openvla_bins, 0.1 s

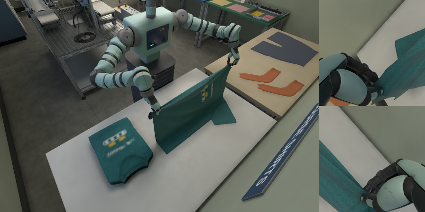R -27 27 787, -12 50 86, 62 71 -33, 1, tips 15 35 103, 17 49 105, 4 47 104. L 467 -283 1037, -12 50 86, -62 -71 33, 0, tips 16 -36 103, 20 -48 105, 3 -47 104. Base. Camera 928, 0 -62 -78

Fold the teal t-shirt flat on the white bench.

130 127 123 130 127 129 0 128 128 128 128 128 128 128 128 128 130 128 123 130 126 130 0 128 128 128 128 128 128 128 128 128 128 128 128
